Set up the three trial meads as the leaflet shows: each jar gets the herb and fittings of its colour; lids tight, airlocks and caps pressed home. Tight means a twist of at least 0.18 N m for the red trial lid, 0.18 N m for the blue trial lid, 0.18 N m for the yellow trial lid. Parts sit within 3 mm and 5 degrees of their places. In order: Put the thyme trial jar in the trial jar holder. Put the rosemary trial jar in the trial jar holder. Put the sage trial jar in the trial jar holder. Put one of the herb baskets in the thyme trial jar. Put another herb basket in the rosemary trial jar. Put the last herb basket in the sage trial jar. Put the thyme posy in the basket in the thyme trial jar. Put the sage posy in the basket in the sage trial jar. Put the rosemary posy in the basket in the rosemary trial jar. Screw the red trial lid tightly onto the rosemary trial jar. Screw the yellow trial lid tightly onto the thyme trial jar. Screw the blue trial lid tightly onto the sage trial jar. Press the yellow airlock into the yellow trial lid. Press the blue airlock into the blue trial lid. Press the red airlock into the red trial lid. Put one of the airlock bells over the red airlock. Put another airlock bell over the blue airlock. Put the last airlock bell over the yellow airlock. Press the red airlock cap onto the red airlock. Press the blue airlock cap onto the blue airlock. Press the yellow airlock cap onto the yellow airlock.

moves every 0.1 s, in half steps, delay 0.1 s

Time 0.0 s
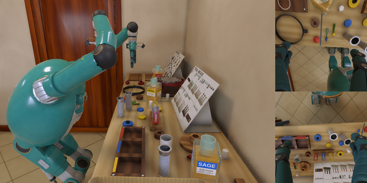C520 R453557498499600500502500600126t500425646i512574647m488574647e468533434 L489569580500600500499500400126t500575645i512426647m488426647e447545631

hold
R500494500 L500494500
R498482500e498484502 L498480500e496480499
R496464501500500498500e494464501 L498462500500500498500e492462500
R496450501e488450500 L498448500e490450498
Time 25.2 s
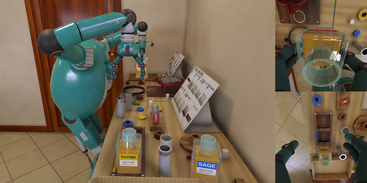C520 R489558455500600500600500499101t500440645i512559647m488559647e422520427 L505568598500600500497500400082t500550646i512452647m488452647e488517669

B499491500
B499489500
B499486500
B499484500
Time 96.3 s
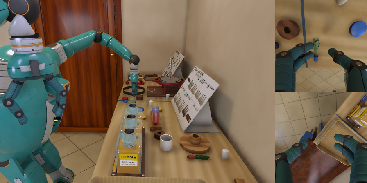C520 R442555356501600499578500562057t500462645i512537646m488537647e375519329 L491619568500600500498500400032t500525645i512476647m488476647e429524585

hold
hold
hold
hold
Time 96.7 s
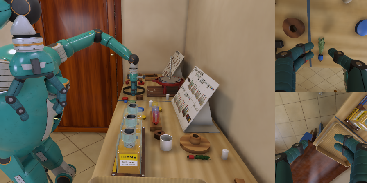C520 R440555359501600500579500562057t500462645i512537646m488537647e374519332 L490619570500600500498500400032t500525645i512476647m488476647e429524588

hold
hold
hold
hold
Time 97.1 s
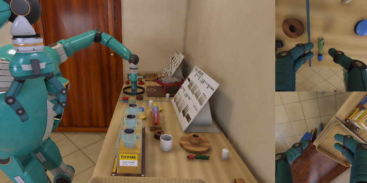C520 R441555359501600500579500562057t500462645i512537646m488537647e374519332 L490619570500600500498500400032t500525645i512476647m488476647e429524588

L498524500500498500500t500502500i500498499m500498499
L498546502500496500500
L497554504i500498500
L500550502m500499500
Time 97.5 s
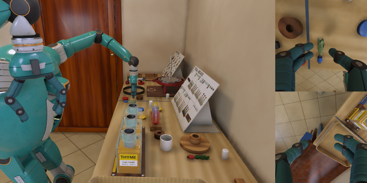C520 R440555359501600500579500562057t500462645i512537646m488537647e374519332 L490624570500600500499500400034t500526645i512475646m488475646e430526588

L500540500
L500528498
L500518500
L502510500
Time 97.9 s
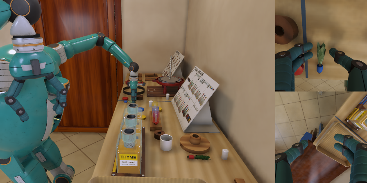C520 R441555359501600500579500562057t500462645i512537646m488537647e374519332 L490633570500600500500500400036t500527645i512474647m488474646e433530587

L500506500
L500502500
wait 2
Lt500496500i500504500m500504500
Lt500489500i500512500m500512500
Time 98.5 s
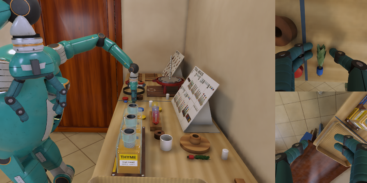C520 R441555359501600500579500562057t500462645i512537646m488537647e374519332 L490634570500600500500500400036t500527645i512474647m488474646e433531587

Lt500489500
Lt500489500i500512500m500512500
Lt500495499i500503499m500504499
Lt500484492i500510495m500513494
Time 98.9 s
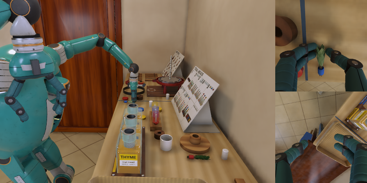C520 R440555359501600500579500562057t500462645i512537646m488537647e374519332 L490634571500600501500501400018t500518646i512483647m488482647e433531587

Lt500473484i500519490m500521489
Lt500471483i500521490m500524489
L500496500t500471483i500522490m500524489
L500472500499500496500i500521491m500524490
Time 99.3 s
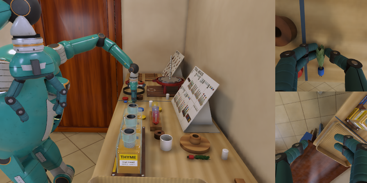C520 R441555359501600500579500562057t500462645i512537646m488537647e374519332 L490634570500600500500500400014t500515644i512485645m488484645e433531587

L499446496500500492500t500472484
L498426481501500484500e460454516
L498416459501500476500
L497424436499500473500
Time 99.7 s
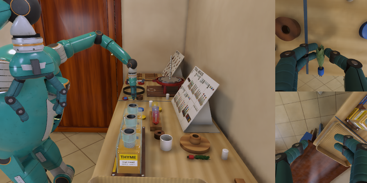C520 R441555359501600500579500562057t500462645i512537646m488537647e374519332 L490622567509600500500500400014t500515644i512485645m488484646e425522590

L496440420499500473500
L500446410499500473500
L499448406499502473500
L497452405499502473500e509478484
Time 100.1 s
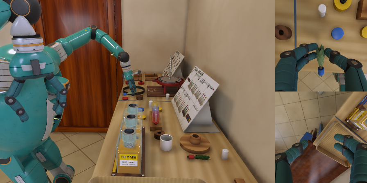C520 R441555359501600500579500562057t500462645i512537646m488537647e374519332 L490609552528596500500500400014t500515644i512485645m488484646e422518591

L497456405499500473500e521478476
L499458406499500473500e531482469
L499456404497500473500e536480462
L499456404497500473500
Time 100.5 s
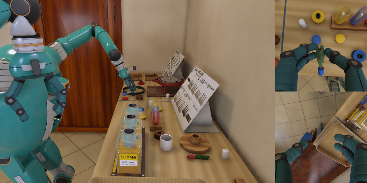C520 R441555359501600500579500562057t500462645i512537646m488537647e374520332 L490598529549587500499501400014t500515644i512485645m488484646e428513584

L499458404500500471500
L497462404500500471500
L499460404497500473500e554484425
L499460404497500473500e551476410
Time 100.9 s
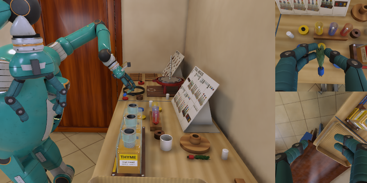C520 R441555359501600500579500562057t500462645i512537646m488537647e374519332 L491589510565576499498500400014t500515644i512485645m488484646e437510574

L499460404499500473500
L499458404500500471500
L499468404499500473500
L501462404500500471500e531494388
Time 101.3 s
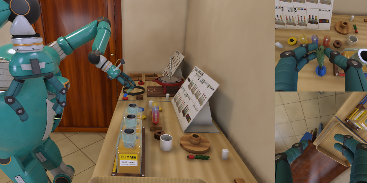C520 R440555359501600500579500562057t500462645i512537646m488537647e374519332 L491580489579561499498500400013t500515644i512485645m488484645e447506554

L499462402500500471500e520488382
L499464402500500471500
L500464400500500471500
L499466402500502471500
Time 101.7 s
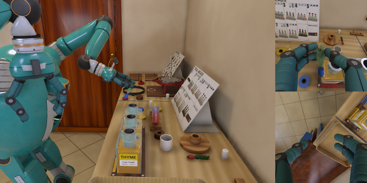C520 R441555359501600500579500562057t500462645i512537646m488537647e374520332 L491571467590543499498500400013t500515644i512485645m488485645e452505529

L500466400500502471500
L502470400499500473500e482508396
L500478398499500473500e466504385
L499500404500502471500e450506374
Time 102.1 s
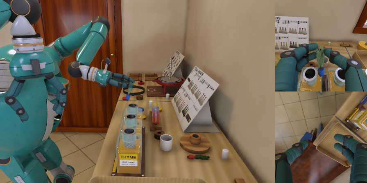C520 R441555359501600500579500562057t500462645i512537646m488537647e374520332 L492564446597524498498500400013t500515644i512485645m488485645e451507505

L500524418499502473500e446518381
L500544451498502477500e457530408
L499550484500502482500e474538438
L500538500e492530470
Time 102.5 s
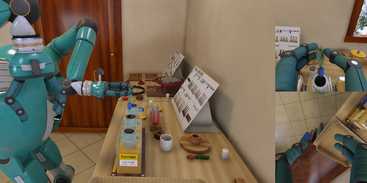C520 R440555359501600500579500562057t500462645i512537646m488537647e374519332 L492566428600504498498500400013t500515644i512485645m488485645e440511481

L502512500498500498500e496506491
Le500500500
hold
hold
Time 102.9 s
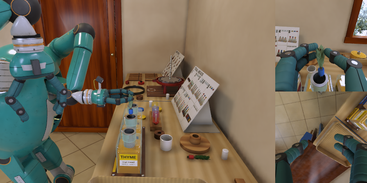C520 R441555359501600500579500562057t500462645i512537646m488537647e374519332 L492571428600499497497499400013t500515644i512485645m488485645e439515477

L504512501510500500500
L508526500516500499500
L506548499512500500500
L502562500
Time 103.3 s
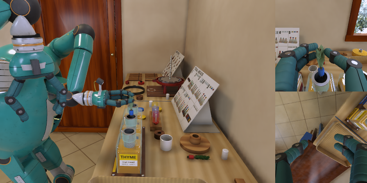C520 R441555359501600500579500562057t500462645i512537646m488537647e374519332 L493574428600500497497506400013t500515644i512485645m488485645e439516476

L498558502
L498540500
L500524500
L500516500
